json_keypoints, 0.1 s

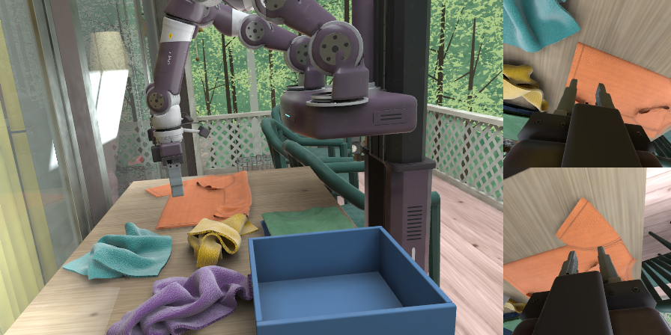R 504 -192 90, -2 0 -100, -11 -99 1, 39. L 441 82 86, -2 1 -100, 17 -98 -1, 38. Base. Camera 283 1015 373, -3 -97 -26, -100 5 -8
{"right": {"points": [506.1, -191.9, 209.7, 507.1, -162.9, 89.5, 500.4, -222.0, 89.9]}, "left": {"points": [443.3, 80.8, 206.3, 445.5, 53.4, 86.0, 435.6, 110.0, 86.6]}, "base": [0.0, 0.0, 0.000]}

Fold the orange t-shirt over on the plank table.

{"right": {"points": [512.0, -190.7, 207.0, 516.2, -164.0, 86.7, 504.4, -219.2, 87.3]}, "left": {"points": [448.7, 81.6, 203.7, 455.4, 55.8, 83.2, 437.2, 110.3, 84.2]}, "base": [-0.2, 0.0, 0.000]}
